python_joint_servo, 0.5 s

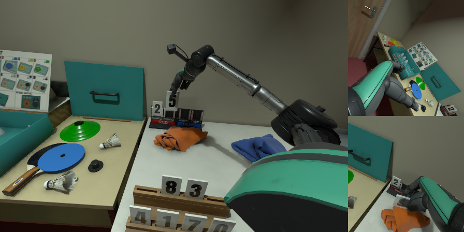R joints 69 80 -43 95 68 -74 59, 556 -474 280, 22 27 -94, 76 -65 -1, 1, tips 15 38 125, 25 52 126, 7 55 125, -10 42 59, -21 40 54. L joints 13 26 44 123 77 -83 57, 454 356 319, 42 -88 -22, -89 -45 10, 96, tips 15 12 123, 21 -106 124, 4 -106 125, -13 -107 122, -28 -104 102. Torso joints 244. Base. Head -42 26. Camera 124 -62 519, 61 -61 -51, -67 -74 8
right.servo_j([1.210, 1.400, -0.745, 1.655, 1.192, -1.284, 1.032])
right.gripper.move(0.001)
right.move_thumb(0.015, 0.038, 0.125)
right.move_index(0.025, 0.052, 0.126)
right.move_middle(0.007, 0.055, 0.125)
right.move_ring(-0.010, 0.042, 0.059)
right.move_little(-0.021, 0.040, 0.054)
left.servo_j([0.233, 0.445, 0.775, 2.149, 1.351, -1.440, 0.990])
left.gripper.move(0.096)
left.move_thumb(0.015, 0.012, 0.123)
left.move_index(0.021, -0.106, 0.124)
left.move_middle(0.004, -0.106, 0.125)
left.move_ring(-0.013, -0.107, 0.122)
left.move_little(-0.028, -0.104, 0.102)
torso.move(0.244)
base.move(0.000, 0.000, 0.000)
head.move(-0.740, 0.448)

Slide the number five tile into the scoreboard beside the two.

right.servo_j([1.326, 1.071, -0.781, 1.142, 0.926, -1.221, 0.933])
right.gripper.move(0.000)
right.move_thumb(0.017, 0.046, 0.122)
right.move_index(0.023, 0.048, 0.125)
right.move_middle(0.006, 0.051, 0.123)
right.move_ring(-0.010, 0.041, 0.059)
left.servo_j([0.233, 0.445, 0.775, 2.148, 1.352, -1.440, 0.989])
